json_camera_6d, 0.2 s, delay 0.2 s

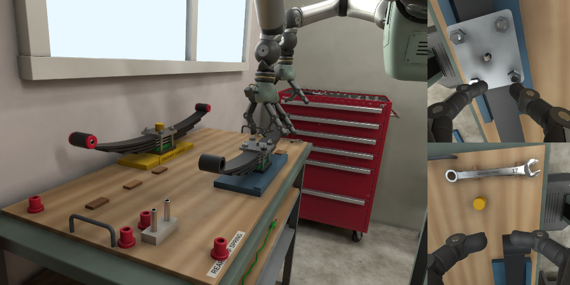R 274 -166 1265, -4 96 26, 91 14 -39, 23, tips 0 -21 128, 23 98 133, 0 20 131, -23 102 129. L 141 -37 959, -7 98 20, -73 -19 66, 25, tips 0 22 145, 23 -101 131, 0 -21 147, -23 -103 129. Base. Camera 343, 5 -96 -26
{"right": {"position": [0.274, -0.166, 1.265], "rotation": [0.417, -0.223, 0.881, 0.908, 0.145, -0.393], "gripper": 0.023, "thumb": [0.000, -0.021, 0.128], "index": [0.023, 0.098, 0.133], "middle": [0.000, 0.020, 0.131], "ring": [-0.023, 0.102, 0.129]}, "left": {"position": [0.141, -0.037, 0.959], "rotation": [-0.679, 0.095, -0.728, -0.730, -0.185, 0.657], "gripper": 0.025, "thumb": [0.000, 0.022, 0.145], "index": [0.023, -0.101, 0.131], "middle": [0.000, -0.021, 0.147], "ring": [-0.023, -0.103, 0.129]}, "base": [0.000, 0.000, 0.000]}

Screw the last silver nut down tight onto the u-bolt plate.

{"right": {"position": [0.273, -0.166, 1.265], "rotation": [0.417, -0.223, 0.881, 0.908, 0.145, -0.393], "gripper": 0.023, "thumb": [0.000, -0.022, 0.129], "index": [0.023, 0.102, 0.129], "middle": [0.000, 0.020, 0.131], "ring": [-0.023, 0.102, 0.130]}, "left": {"position": [0.123, -0.039, 0.966], "rotation": [0.095, 0.197, -0.976, -0.994, -0.041, -0.105], "gripper": 0.024, "thumb": [0.000, 0.022, 0.145], "index": [0.023, -0.103, 0.129], "middle": [0.000, -0.020, 0.147], "ring": [-0.023, -0.103, 0.129]}, "base": [0.000, 0.000, 0.000]}
